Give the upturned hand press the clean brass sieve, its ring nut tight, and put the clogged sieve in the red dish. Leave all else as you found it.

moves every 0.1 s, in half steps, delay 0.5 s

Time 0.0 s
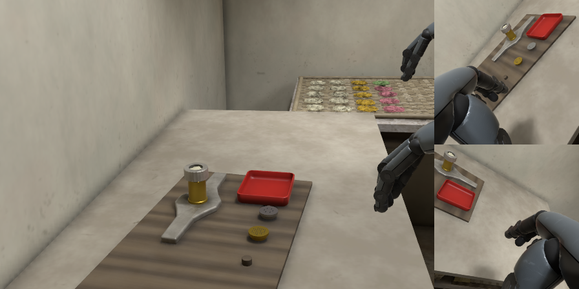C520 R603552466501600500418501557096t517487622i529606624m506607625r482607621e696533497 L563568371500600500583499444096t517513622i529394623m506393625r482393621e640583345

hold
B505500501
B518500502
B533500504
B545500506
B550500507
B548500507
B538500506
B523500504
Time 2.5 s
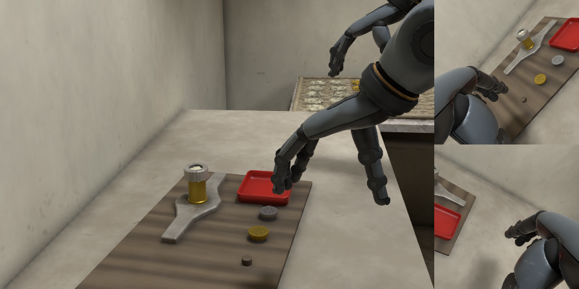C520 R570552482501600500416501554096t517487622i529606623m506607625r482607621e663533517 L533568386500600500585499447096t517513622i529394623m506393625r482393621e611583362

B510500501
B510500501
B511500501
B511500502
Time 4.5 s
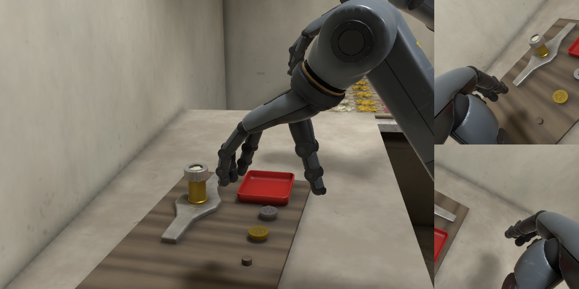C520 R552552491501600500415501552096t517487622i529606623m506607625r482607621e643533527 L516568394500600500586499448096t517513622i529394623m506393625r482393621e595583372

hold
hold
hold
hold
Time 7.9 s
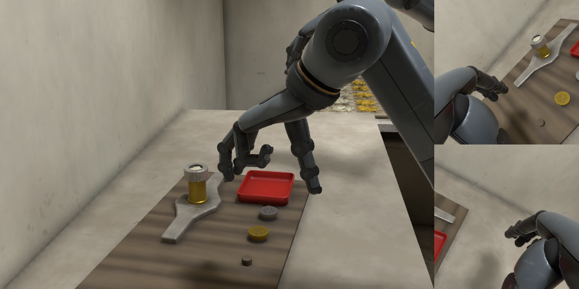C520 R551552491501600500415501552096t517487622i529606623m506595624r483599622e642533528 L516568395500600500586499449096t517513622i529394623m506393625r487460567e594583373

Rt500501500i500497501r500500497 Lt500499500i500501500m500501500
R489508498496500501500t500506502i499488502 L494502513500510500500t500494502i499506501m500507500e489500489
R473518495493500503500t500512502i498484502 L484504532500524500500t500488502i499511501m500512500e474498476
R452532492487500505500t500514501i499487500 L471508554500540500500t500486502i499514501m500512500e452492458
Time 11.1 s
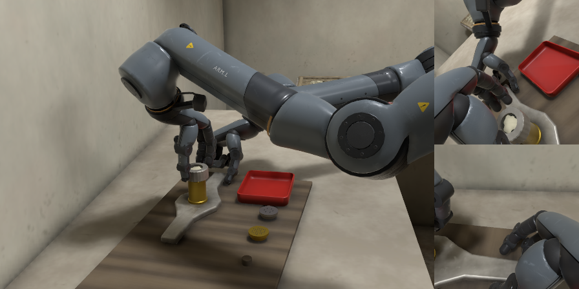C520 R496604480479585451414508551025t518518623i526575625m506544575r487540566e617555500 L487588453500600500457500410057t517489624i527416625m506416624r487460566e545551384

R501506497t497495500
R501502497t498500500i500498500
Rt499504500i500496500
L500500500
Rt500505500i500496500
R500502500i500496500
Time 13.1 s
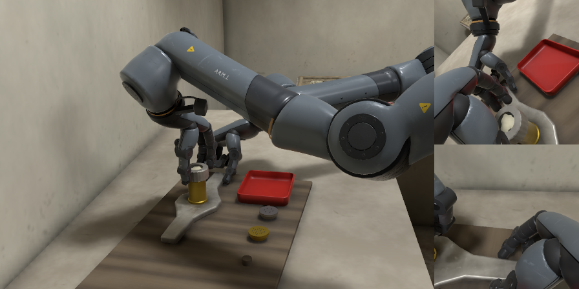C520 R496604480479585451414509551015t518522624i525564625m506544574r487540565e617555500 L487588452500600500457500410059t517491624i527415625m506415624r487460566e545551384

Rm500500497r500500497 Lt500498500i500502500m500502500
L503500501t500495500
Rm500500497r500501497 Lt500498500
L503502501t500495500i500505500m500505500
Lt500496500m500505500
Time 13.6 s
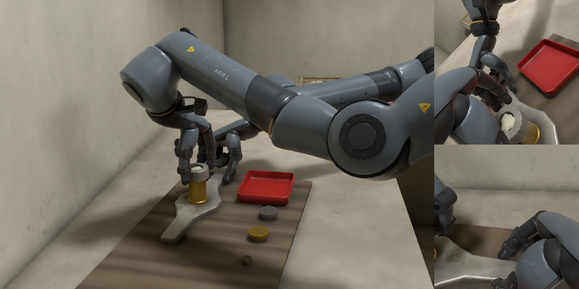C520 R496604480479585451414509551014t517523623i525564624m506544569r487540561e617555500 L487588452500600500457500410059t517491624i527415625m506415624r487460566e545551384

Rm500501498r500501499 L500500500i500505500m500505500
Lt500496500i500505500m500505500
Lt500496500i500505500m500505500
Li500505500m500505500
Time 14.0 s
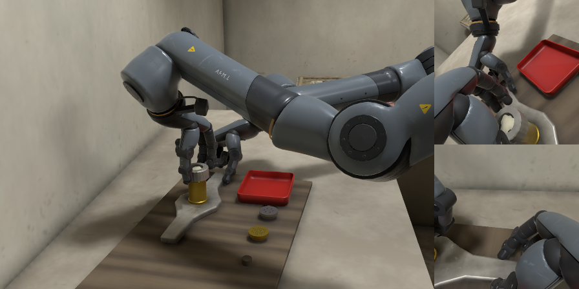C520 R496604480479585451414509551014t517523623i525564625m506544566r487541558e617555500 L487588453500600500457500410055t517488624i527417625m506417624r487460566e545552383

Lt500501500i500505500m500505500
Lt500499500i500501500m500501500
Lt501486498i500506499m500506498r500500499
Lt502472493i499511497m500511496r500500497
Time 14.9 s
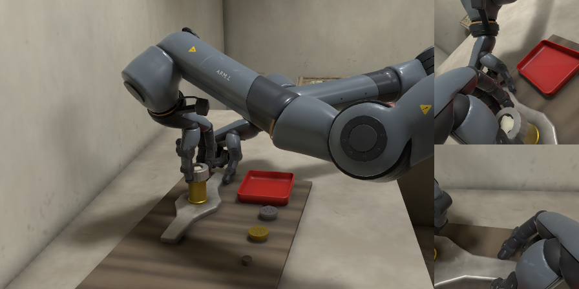C520 R496604480479585451414509551015t517523623i525564625m506545564r487542557e617555500 L487588452500600500457500410038t517482624i526427625m506426624r487460565e545552383

L498500501500462500500
L498502501500454500500t509466489i499516496r500500497
L498502501500444500500e537542490
L498502501500422500500
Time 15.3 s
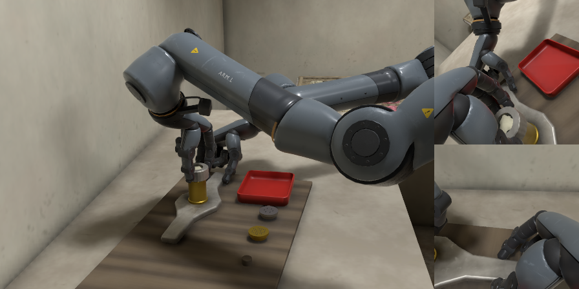C520 R496604480479585451414509551014t517524623i525564625m506545564r487542557e617555500 L487588452500600500465500406037t514481623i526428625m506426624r487460562e547554382

L498502501500400500500t508466489r500499499
L500502500500392500500e552542491
L500502500498392501500e532526488
Rt504526492i498474489r500501500 L501502502498394501500t503467489i498518495r500499499e514512497
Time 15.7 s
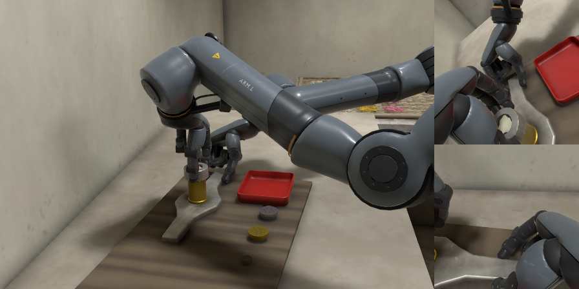C520 R496604480479585451414508551014t516524623i525565625m506545564r487542557e617555500 L488588453500600500498500400037t514481623i526428625m506426625r487460558e553562379

L501502502501392502500e505500513
L500504500501394502500e491486527
L500504500498392501500e475472537
L500504500497392499500e460456547
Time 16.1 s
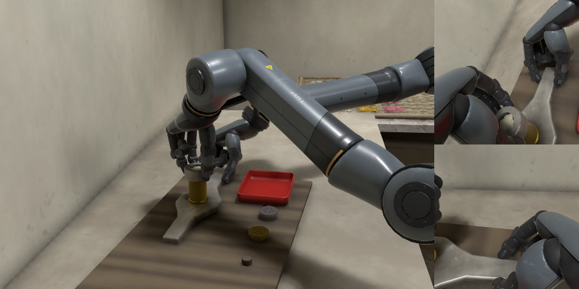C520 R496604480479585451414508551014t516524623i525565625m506545564r487542557e617555500 L487588452501600500569499428037t519480623i526427625m506427625r487459557e563570377

L499502498498400501500e468454557
L499502498498436501500
hold
hold
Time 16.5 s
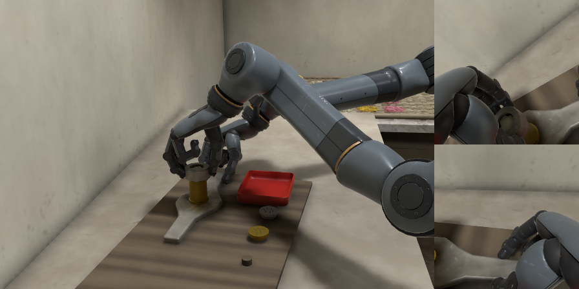C520 R496604480479585451414508551014t517524623i525565625m506545564r486543557e617555500 L487588453500600501600500502037t518480623i526427625m506427625r487458557e561568382

L499502498
Lt501474493i499513497m500513496r500499500
Lt500491499i500505499m500504499
Lt500501500i500499500m500499500r500501500
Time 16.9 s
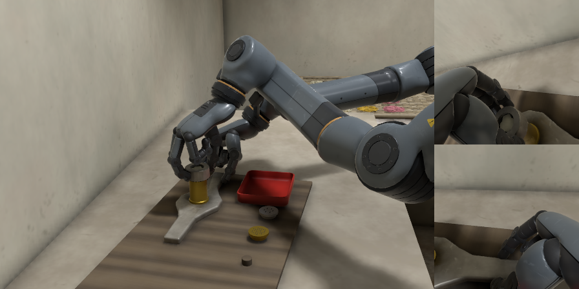C520 R496604480479585451414509551014t517524623i525565625m506545564r486543557e617555500 L487588453500600500588500548037t518481623i526427625m506427624r487458557e557562391

Lt500501500i500499500m500499500r500501500
L499502498500502500500t500501500i500498500m500498500
Lt500501500i500498500m500498500
L500500500500504500500t500505500i501494500m500494500r500500502
L501498502500518500500t499508500i501492500m500492500r500501505
L501498504500536500500i501494500r500501507
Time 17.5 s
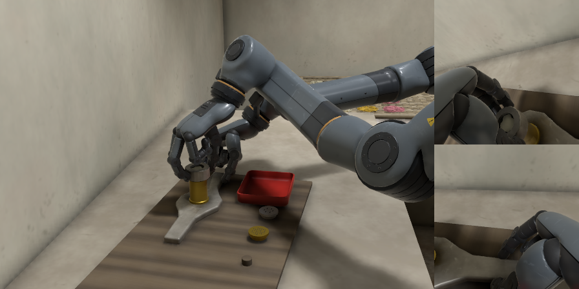C520 R496604480479585451414508551014t517524623i525565625m506545564r486543557e617555500 L487588453500600500588500548041t518483624i526426625m506426625r487458557e557562391

L501500502500564500500t499503500r500501506
L500502500499590498500t499500500r500500505e490516416
L499502498499600498500r500500503
Rt505526492 L500500500502602499500t500499500r500500502
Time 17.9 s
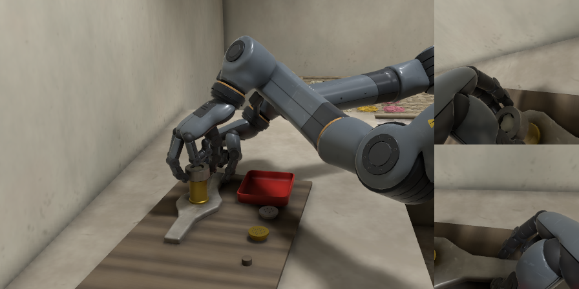C520 R496604480479585451414509551014t517524623i525564625m506545564r486543557e617555500 L487588453500600500591500541051t518487624i527420625m506420625r487459559e557562389

L501500502502602499500t500499500
L500498500502602499500
L499498498501602497500
L499498498501602497500
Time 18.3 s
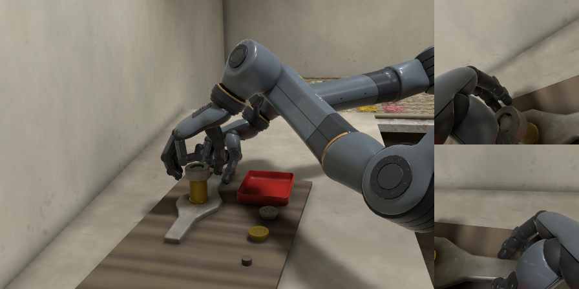C520 R496604480479585451414509551014t517524623i525565625m506545564r486543557e617555500 L487588453500600499598500482057t517491624i527417625m506417625r487460566e555565374

L500498500502602499500
L498496501502602499500t500497500i500503500m500503500
L497496499501604497500t500495500i500505500m500505500
L498496501501596497500m500505500
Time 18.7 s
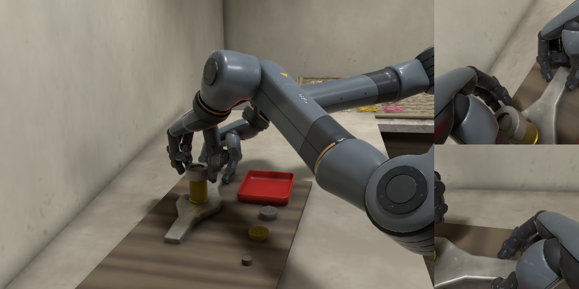C520 R496604480479585451414508551014t517524623i525565625m506545564r486543557e617555500 L487589453500600499557499418056t517490624i527417625m506417625r487460566e550560362

L499494503501560497500t500496500i500505500m500505500
L501496502499522498500t500496500i500505500m500505500
L500500500500506500500t500496500i500505500m500505500
L500498500500500500500t500496500i500505500m500505500
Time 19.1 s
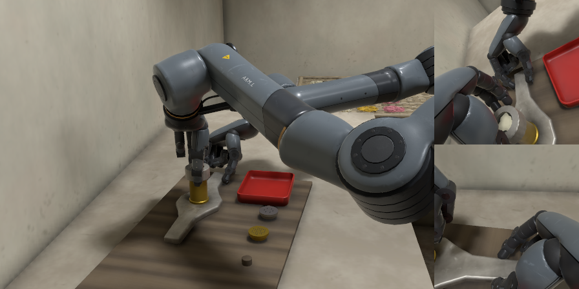C520 R496604480479585451414508551014t517524623i525565625m506545564r486543557e617555500 L487589452499600499483499401052t517488624i527420625m506419625r487460566e541549366

L500500500500484500500t499500500i500501500m500501500
L500500500500464500500t500494499i500503499m500503499r500500499
L499502498500434500500t501487498i500505499m500505498r500500497
L500502500500410500500t502483497i499507499m500507498
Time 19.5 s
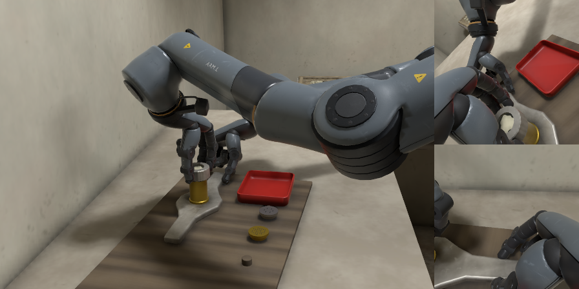C520 R496604480479585451414508551014t517524623i525565625m506545564r486543557e617555500 L487588453500600500456500410042t517484624i526425625m506425625r487460566e538544373

L500502500500400500500t502485497r500500497
L501502502501396502500t502484497i499510498m500509498r500500497e540550475
L501502502501396502500
L501502502501396502500r500500497
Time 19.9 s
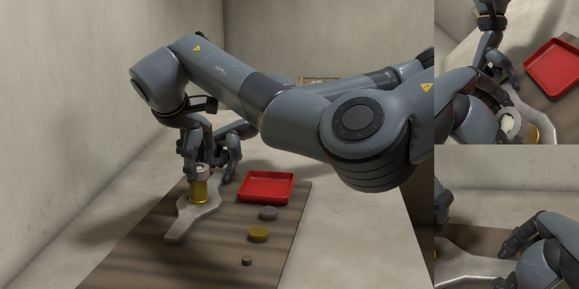C520 R496604480479585451414508551014t517524623i525564625m506545564r486543557e617555500 L487588453500600500483500401039t516482624i526426624m506426624r487460565e541548366

L501502502501396502500r500500497
L501500502500396500500
L498500501500396500500r500499498
L499500503498396501500
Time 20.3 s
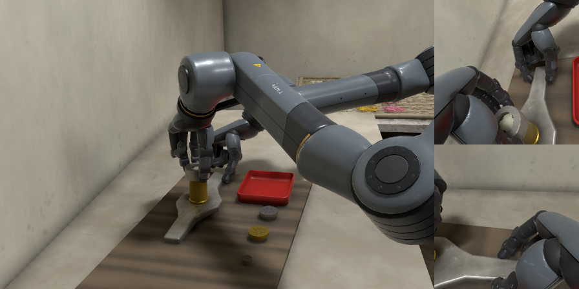C520 R496604480479585451414508551014t517524623i525565625m506545564r486543557e617555500 L487588453500600500558500418038t516481623i526427625m506427625r487460561e548559360

L501500502498396501500
L500500500498404501500t503484497i499508499r500499499
L501498502496442501500
L501498502496480501500
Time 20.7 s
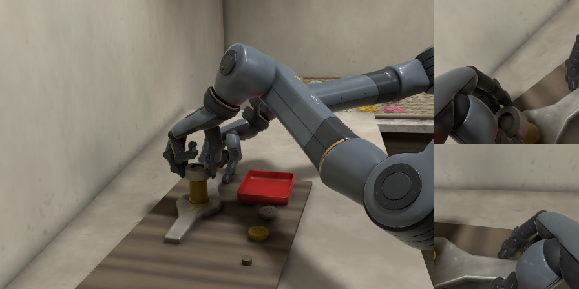C520 R496604480479585451414508551014t517524623i525565625m506545564r486543557e617555500 L487588453501600501599499484038t516482623i526427624m506427625r487459559e554564372

hold
hold
hold
hold
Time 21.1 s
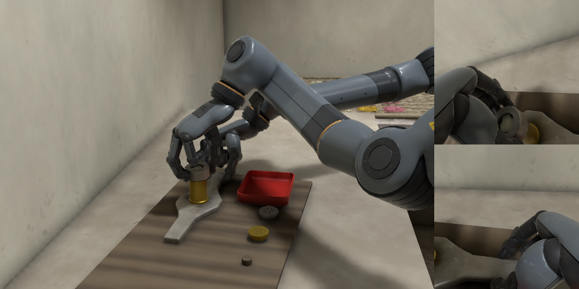C520 R496604480479585451414508551014t517524623i525564625m506545564r486543557e617555500 L487588453500600501589500546038t517482623i526427625m506427625r487458557e556562390

hold
hold
L501498502
hold
hold
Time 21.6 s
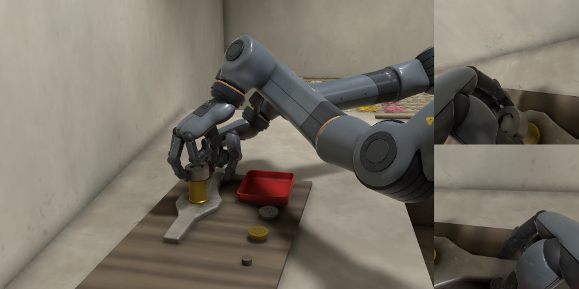C520 R496604480479585451414508551014t517524623i525564625m506545564r486543557e617555500 L487588453500600500588500547038t517481623i526427625m506427625r487458557e556561390

Lt501492499i500505499m500504499
Lt500501500i500501500m500501500
L501498502500502500500i500499500m500499500
L501498502500506500500t500502500i500498500m500498500
L500500500500518500500t500502500i500498500m500498500
L500500500500534500500t500503500i500498500m500498500
L500500500499564498500t500507500i501492500m500492499r500501503e491514435
L501502497499590498500t500505500i501493500m500491499r500502506
L501502497499600498500m500494499r500502507
L499502498500600500500m500499500r500501506
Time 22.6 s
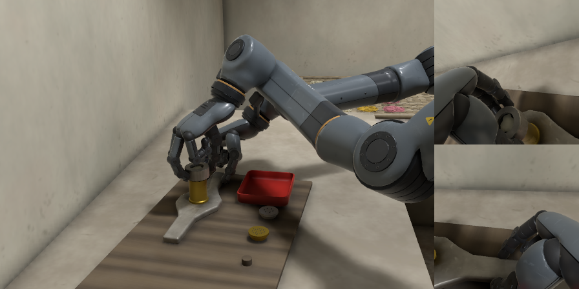C520 R496604480479585451414508551014t517524623i525564625m506545564r486543557e617555500 L487588453500600500590500544043t517483623i526424625m506424625r487458557e556562389

L499502498502602499500r500500504e478484425
L502500499501602497500
L499498498501602497500
Rt506526492 L497498499501602497500
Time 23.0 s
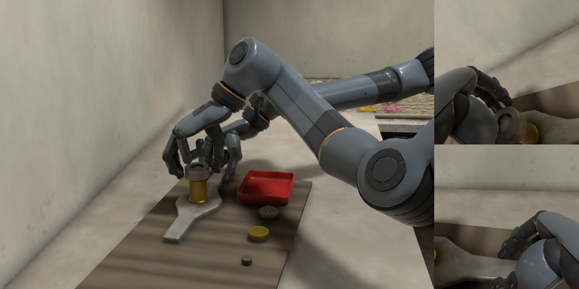C520 R496604480479585451414508551014t517524623i525565625m506545564r486543557e618555500 L487588453500600499600500491056t517489623i527417625m506416624r487459561e554564373

L497500499501602497500
L497498499502602499500t500497500i500502500m500503500
L497496497501600497500t500495500i500504500m500505500
L497496499501594497500t500495500m500505500
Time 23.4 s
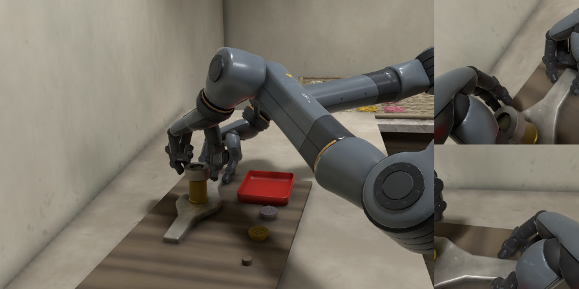C520 R496604480479585451414508551014t517524623i525565625m506545564r486543557e617555500 L488588453500600499564499423056t517490623i527417625m506417625r487460566e548559360

L498496501501560497500t500495500i500505500m500505500
L500498500499524498500t500496500i500505500m500505500
L499498498500506500500t500501500i499506500m500505500
L500500500500498500500i499506500m500505500
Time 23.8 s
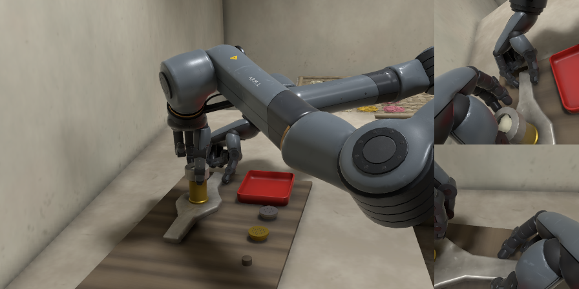C520 R496604480479585451414508551014t517524623i525565625m506545564r486543557e618555500 L487588453499600499492499400054t517488623i527417625m506418625r487460566e540548365

L500500500500484500500i499506500m500501500
R500502500500502500500 L500502500500466500500t500499500i500502500m500501500
L499502498500436500500t501492499i500503499m500503499r500500499
L499502498500408500500t501486498i500505498m500506498r500500497
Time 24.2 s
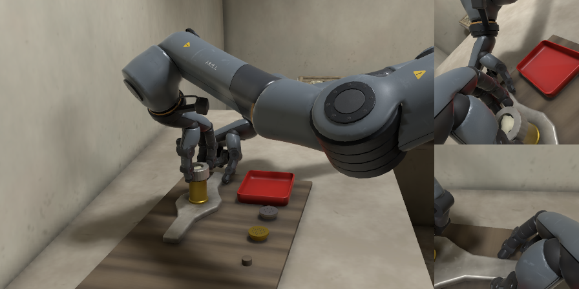C520 R496604480479585451414508551014t518524623i525564625m506545564r486543557e618555500 L487588453500600500456500410043t517484624i526423625m506424625r487460566e537543373

L500502500500398500500t501484498i499508498m500508498e538552452
L500502500500396500500r500500497
L501500502501398502500t502485498i499510499m500509498r500500497
L501500502501394502500t502486498
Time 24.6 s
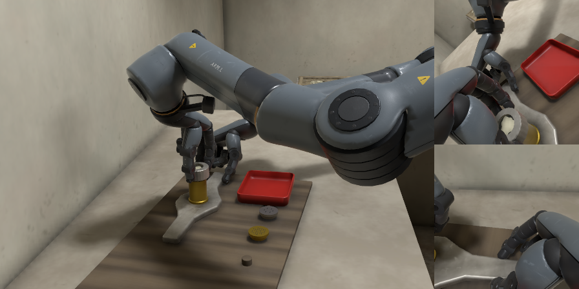C520 R496604480479585451414508551014t518524623i525564625m506545564r486543557e618555500 L487588453500600500474500403042t517486623i526428625m506426625r487460566e540547366

L500500500501396502500i499510498r500500497
L500500500499396503500r500500497
L500500500498396501500
L500500500498396501500r500499498
